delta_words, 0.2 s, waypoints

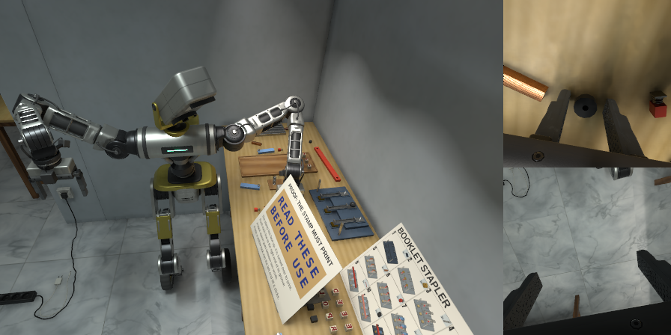R -562 685 700, 0 100 0, 99 0 16, 110. L 196 990 960, 0 100 0, 99 0 13, 39. Base. Camera 1009, 2 63 78, 100 -4 0

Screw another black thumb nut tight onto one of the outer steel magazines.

R right 0 L down 3 tipaway 0 B500500500
